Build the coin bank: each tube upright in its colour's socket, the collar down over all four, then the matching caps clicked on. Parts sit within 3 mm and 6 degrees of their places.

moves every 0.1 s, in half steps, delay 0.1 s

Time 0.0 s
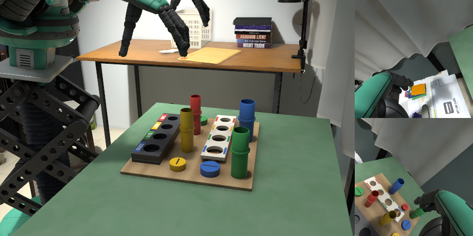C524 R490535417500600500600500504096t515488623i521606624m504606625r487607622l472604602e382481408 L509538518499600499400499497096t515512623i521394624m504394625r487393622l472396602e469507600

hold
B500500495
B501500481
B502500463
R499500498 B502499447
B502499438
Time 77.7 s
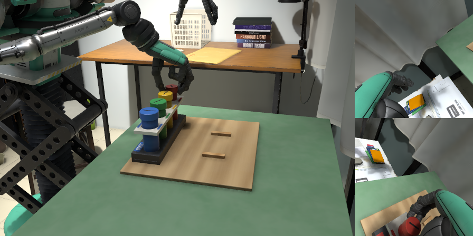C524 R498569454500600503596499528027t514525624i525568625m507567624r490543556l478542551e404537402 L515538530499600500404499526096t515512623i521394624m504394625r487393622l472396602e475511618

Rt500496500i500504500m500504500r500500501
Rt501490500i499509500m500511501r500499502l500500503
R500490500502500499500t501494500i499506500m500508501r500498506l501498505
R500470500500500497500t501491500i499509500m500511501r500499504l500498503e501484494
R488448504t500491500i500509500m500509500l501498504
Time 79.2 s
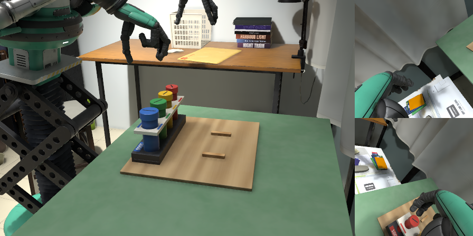C524 R481548459501600502596498528060t515509624i524584625m507584625r490540566l479539559e396527397 L515538530499600500404499526096t515512623i521394624m504394625r487393622l472396602e475511618

hold
hold
hold
hold
hold
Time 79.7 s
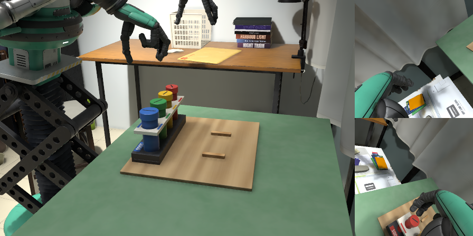C524 R481548459501600503596498528060t515509624i524584625m507584625r490540566l479539559e396527397 L515538530499600500404499526096t515512623i521394624m504394625r487393622l472396602e475511618

hold
hold
hold
hold
hold
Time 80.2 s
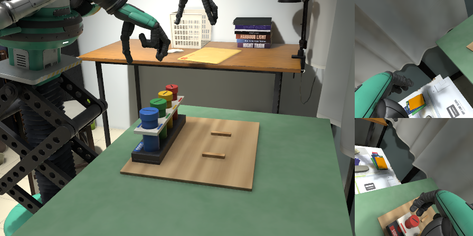C524 R481548459501600503596498528060t515509624i524584625m507584625r490540566l479539559e396527397 L515538530499600500404499526096t515512623i521394624m504394625r487393622l472396602e475511618

done
